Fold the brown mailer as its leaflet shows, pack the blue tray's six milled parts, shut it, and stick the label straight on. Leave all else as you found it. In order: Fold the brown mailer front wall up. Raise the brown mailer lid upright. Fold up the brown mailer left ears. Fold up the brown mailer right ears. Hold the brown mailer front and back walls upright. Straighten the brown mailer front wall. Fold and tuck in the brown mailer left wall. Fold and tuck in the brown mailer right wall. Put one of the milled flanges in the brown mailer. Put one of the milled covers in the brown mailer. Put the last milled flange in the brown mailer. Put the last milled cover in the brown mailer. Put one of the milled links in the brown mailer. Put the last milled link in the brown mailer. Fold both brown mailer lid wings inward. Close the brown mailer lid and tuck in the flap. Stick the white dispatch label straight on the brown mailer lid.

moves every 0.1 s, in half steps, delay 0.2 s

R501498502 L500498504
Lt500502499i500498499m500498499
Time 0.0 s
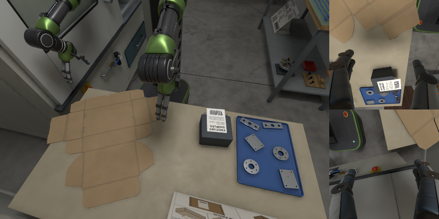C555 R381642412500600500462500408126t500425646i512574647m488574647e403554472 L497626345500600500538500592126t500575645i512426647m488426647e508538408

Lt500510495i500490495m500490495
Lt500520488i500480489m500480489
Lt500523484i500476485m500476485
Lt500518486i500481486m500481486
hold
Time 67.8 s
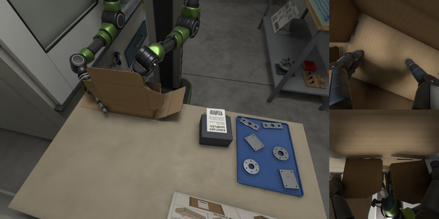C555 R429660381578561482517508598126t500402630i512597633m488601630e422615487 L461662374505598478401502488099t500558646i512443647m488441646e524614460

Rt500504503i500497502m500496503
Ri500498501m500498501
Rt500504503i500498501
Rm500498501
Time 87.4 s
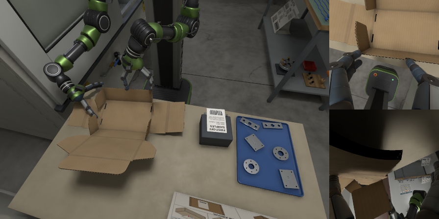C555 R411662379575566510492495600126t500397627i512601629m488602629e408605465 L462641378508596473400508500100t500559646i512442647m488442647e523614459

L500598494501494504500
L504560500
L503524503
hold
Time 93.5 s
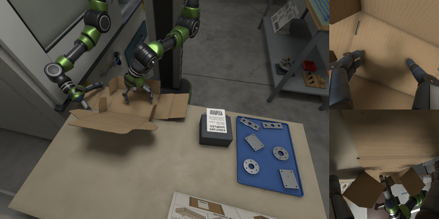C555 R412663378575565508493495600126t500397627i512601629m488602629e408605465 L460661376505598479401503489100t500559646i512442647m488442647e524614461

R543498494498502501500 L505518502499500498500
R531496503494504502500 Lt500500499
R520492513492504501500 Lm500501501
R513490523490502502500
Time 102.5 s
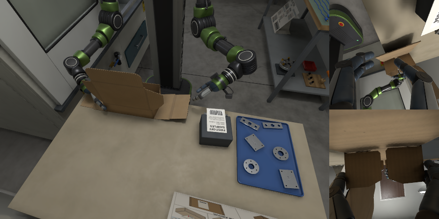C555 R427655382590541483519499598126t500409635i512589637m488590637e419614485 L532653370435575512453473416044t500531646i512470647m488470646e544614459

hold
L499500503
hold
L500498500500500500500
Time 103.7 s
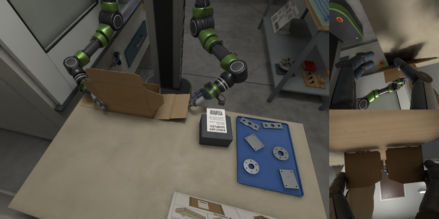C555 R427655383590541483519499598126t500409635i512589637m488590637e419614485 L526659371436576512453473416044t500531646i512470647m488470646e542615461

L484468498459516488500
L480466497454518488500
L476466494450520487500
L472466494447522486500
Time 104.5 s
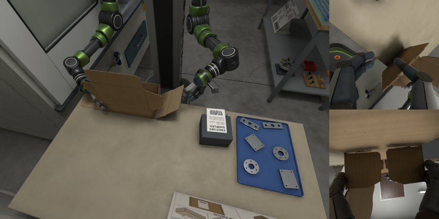C555 R427655383590541483519499598126t500408635i512589637m488591636e419614485 L518647368448582476430443457044t500531646i512470647m488470646e538616473

hold
hold
L488492498488506496500
L478486494474512493500
L471480492466514490500
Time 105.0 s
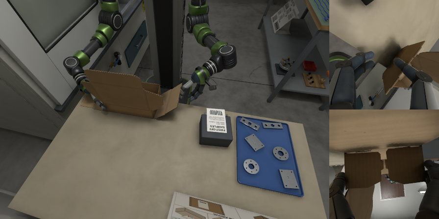C555 R427655383590541483519499598126t500408635i512589637m488591636e419614485 L518646368449582473428443461044t500531646i512470647m488470646e538616474

L469480493464514491500
L470480495464514491500
L470482495462516491500
L469484497462516491500
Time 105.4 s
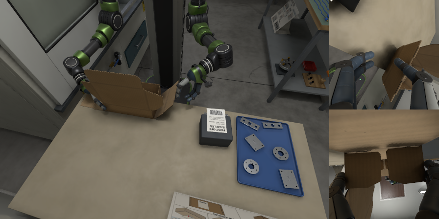C555 R427655383590541483519499598126t500408635i512589637m488591636e419614485 L513643366451578461422440479044t500531646i512470647m488470646e537617477

L467486502462514491500
L465488505462514491500
L465488505464514491500
L460490507468514491500
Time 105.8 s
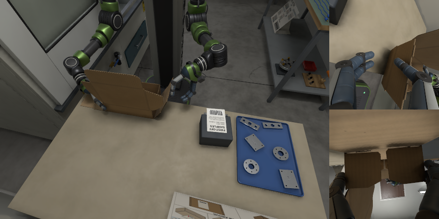C555 R427655383590541483519499598126t500408635i512589637m488591636e419614485 L507640365451570448418443500044t500531646i512470647m488470646e536617480

L452494510474510493500
L441496513483506496500
L437498514492502497500t500501500
L453498512
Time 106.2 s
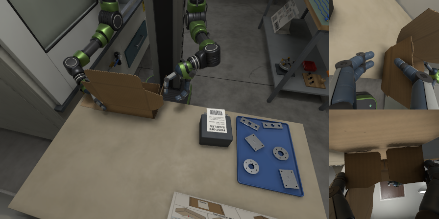C555 R427655383590541483519499598126t500408635i512589637m488591636e419614484 L499639366450562439416448517044t500531646i512470647m488470646e536616484

hold
hold
hold
hold
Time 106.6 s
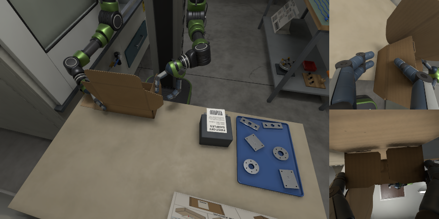C555 R427655383590541483519499598126t500409635i512589637m488591636e419614484 L492639368451561438415450518044t500531645i512470647m488470646e537616485

R503498501t500503502i500498501m500496502
R505498502t500508504i500494503m500493504
Rt500512507i500490505m500489506
Rt500512506i500490505m500490505
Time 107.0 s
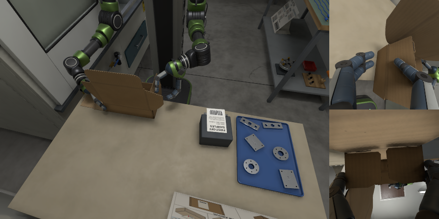C555 R427655383590541483519499598126t500409636i512588638m488590636e419614484 L492639368450561439415450518044t500531645i512470647m488470646e537616485

Rt500510505i500489505m500491505
Rt500508504m500492504
Rt500505503i500491504m500494503
Rt500504502m500495502
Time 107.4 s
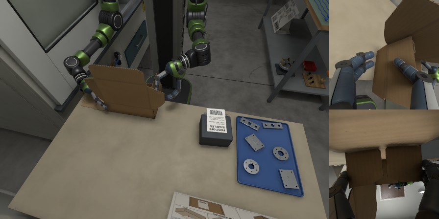C555 R427655383590541483519499598126t500414638i512584640m488585639e419614485 L492639368450561439416450518044t500531645i512470647m488470646e537616485

Rt500503502i500492504m500496502 Lt500502500
Rt500502501i500493503m500498501 L496500501
Ri500494503 L482506503
Rt500502501i500495503m500499501 L467512504
L457520506499500498500
Rt500503502i500494503 L456526509499502496500
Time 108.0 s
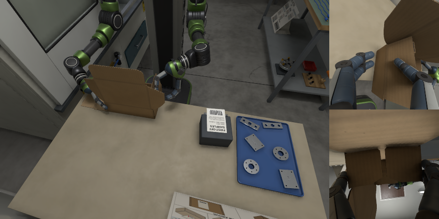C555 R427655383590541484518499598126t500413638i512584640m488585639e419614485 L491639368450561439416450518044t500531645i512470647m488470646e537616485

Ri500495502 L460534507498502494500
Rt500503502i500496502 L468538506499500492500t500503501
Rt500502501i500498501m500501500 L479536506499500486500
Rt500501501i500499501 L489530504495500476500
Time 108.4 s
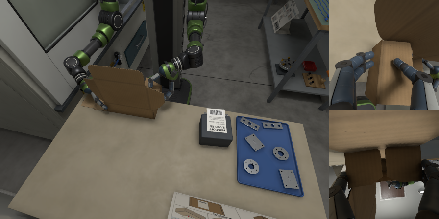C555 R427655383590541483519499598126t500412638i512584640m488586639e419614485 L483644369451562438415452519043t500530645i512470647m488470646e537616486

Ri500499500 L493528505493500471500
Ri500500499m500498501 L493528505493500466500
Rt500501500m500498500 L493528505494500464500
Ri500501500m500498501 L493528503494500464500
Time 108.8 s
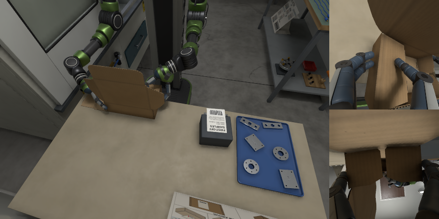C555 R427655383590541483519499598126t500412637i512585640m488587639e419614485 L481649369459565436410462520046t500533646i512470647m488470646e538616486

L494526502492500464500t500499500i500501500
Rt500502501i500499501m500496502 L494524502493500466500t500495499i500503500m500503500
Rt500504503i500496502m500493503 L496516501495500476500t500493498i500504499m500504499
Rm500493504 Lt500499500i500499500m500499500
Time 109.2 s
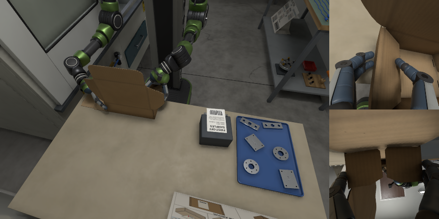C555 R427655383590541483519499598126t500412637i512586639m488587639e419614485 L479654370474570434404484521046t500533646i512470647m488470646e539616485

Rm500494503
Rt500503502i500498501m500495503
Rt500502501m500497501 L503500501
Ri500499501m500499501 Li500504500m500504500
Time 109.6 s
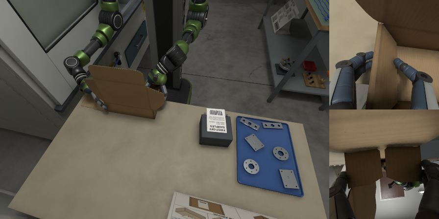C555 R427655383590541483519499598126t500412638i512584640m488585640e419614485 L479656370481571432402494521043t500531645i512471646m488470646e539616484

Rt500502501i500501500 L504500500499500498500i500505500
Rt500501501m500500501 L508502499501500497500m500504500
Rm500499500 L510504498t500494498i500503499
Ri500501499m500499500 L509504496501500497500t500482495i500510497m500510497
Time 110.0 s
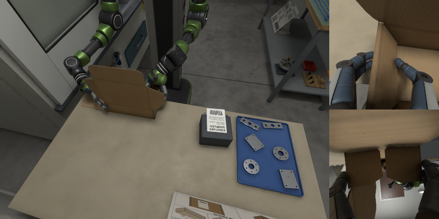C555 R427655383590541483519499598126t500412637i512585640m488586639e419614485 L479656370481571432402495522043t500532645i512473647m488472646e539616484

Rt500501500 L507504497501502497500t500472490i500518494m500519494
L508502499501502497500t500474490i500520493m500519493
L508502499501500497500t500483494i500520494m500519494
L508502499501500497500t500490498i500517495m500516495
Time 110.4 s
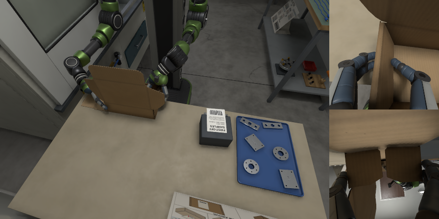C555 R427655383590541483519499598126t500411637i512586639m488587638e419614485 L481657369482572433402496522015t500514640i512482644m488482644e538616484

Rt500502502i500498501m500496503 L508502499501500497500t500492498m500514496
Rt500504502i500497501m500494503 L508502499503500497500t500490497i500514495m500514496
Rm500493503 L506502500502500499500t500487496i500515495m500514495
Ri500497502m500495503 L506502500t500486494i500515494m500515494
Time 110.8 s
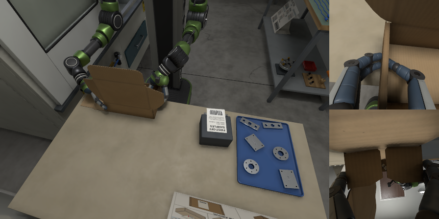C555 R427655383590541483519499598126t500411637i512586639m488587639e419614485 L482658369483572433402498522004t500510640i512489643m488489643e538616483

Rt500503502m500497502 L504502500501500504500t500483493i500517493m500516493
Rt500505503i500496503m500495503 L504502500m500517492
Ri500495502m500493503 L504502500501500504500
Rt500504502i500496502m500494503 L504502500501500504500
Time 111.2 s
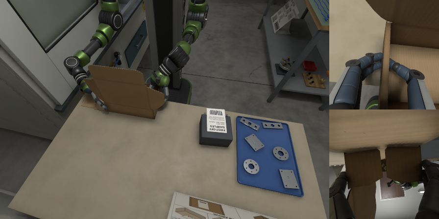C555 R428655383590541483519499598126t500412637i512585640m488586639e419614485 L483658368483573434402497522004t500510641i512490644m488489644e538616483

Rt500503502i500498501m500496502
Rt500502502m500498501 L503502501
Rt500502501i500499500m500498501
Ri500499500m500499500
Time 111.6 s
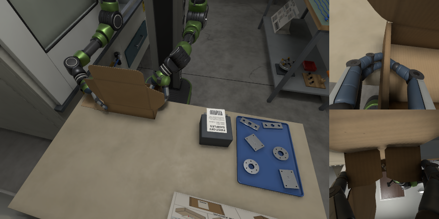C555 R427655383590541484519499598126t500412638i512584640m488585640e419614485 L483657368481573434403495522003t500511642i512490644m488490644e538616483

Rt500502501i500499500
R500500500i500501500m500499500 L502502499
R500500494i500499501m500498501 L500502494
R498498484t500503502m500496503 L499502486
R496498474t500502501i500499500m500497502 L496502474
R493500466i500499501 L493502466
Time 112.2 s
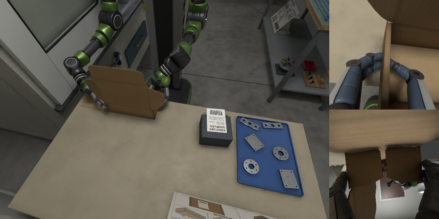C555 R427655382590541483519499598126t500412638i512585640m488586639e419614484 L483657368481573434403495522003t500510642i512490644m488489644e538617483

R493498466m500498501 L493502466
R493498472t500501501m500499501 L493502472
R498498484i500499500 L497502482
Li500517491m500518491
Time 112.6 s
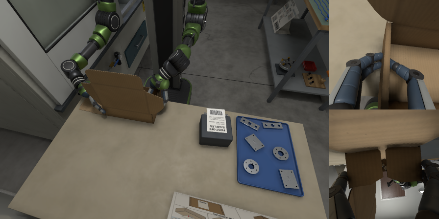C555 R426655376590541484518499598126t500413638i512585640m488586639e416612479 L482657362481573434403495522003t500510642i512490644m488489644e536617478

Rm500498501
Ri500501500
R501500502
Rt500501500 Lt500486494i500515493m500515493
Lt500492497i500511495m500511495
Lt500496500i500508497m500508497
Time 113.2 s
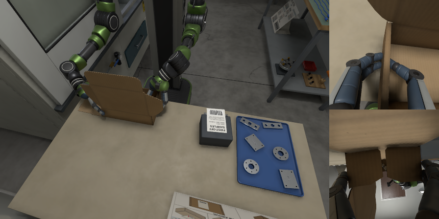C555 R426655375590541483519499598126t500412638i512586640m488586639e415611477 L482657360481573434403495522003t500510642i512490644m488489644e535617475

L501506502498500501500t500498501i500506498m500506498
L502512499496500501500t500499501i500504498
L502516499494500502500t500499500i500503499m500504498
L500520500494500500500i500502500m500502499
L501520502494500500500t500497499m500503499
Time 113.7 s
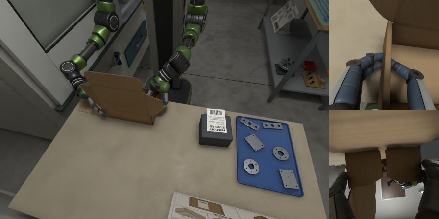C555 R426655375590541484519499598126t500412637i512586640m488586639e415611477 L482658360481572433403495522005t500513644i512491644m488490644e536617476

L499518503m500502500
hold
Lt500498500m500502500
hold
